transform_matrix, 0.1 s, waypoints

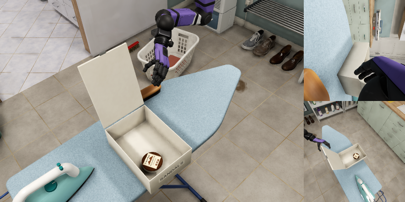R 458 115 1000, 72 -15 -67, 21 98 0, 89, tips 15 -5 122, 22 99 120, 4 99 123, -13 99 120, -28 98 100. Base. Camera 994 796 1805, -41 -53 -74, -75 66 -5
matrix: -0.659 0.206 0.724 0.458 0.138 0.978 -0.154 0.115 -0.740 -0.002 -0.673 1.000; gripper: 0.089; thumb: 0.015 -0.005 0.122; index: 0.022 0.099 0.120; middle: 0.004 0.099 0.123; ring: -0.013 0.099 0.120; little: -0.028 0.098 0.100
base: 0.000 0.000 0.000

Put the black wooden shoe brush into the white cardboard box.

gripper: 0.090; thumb: 0.015 -0.006 0.122; middle: 0.004 0.100 0.123; ring: -0.012 0.099 0.120
base: 0.000 -0.001 0.000
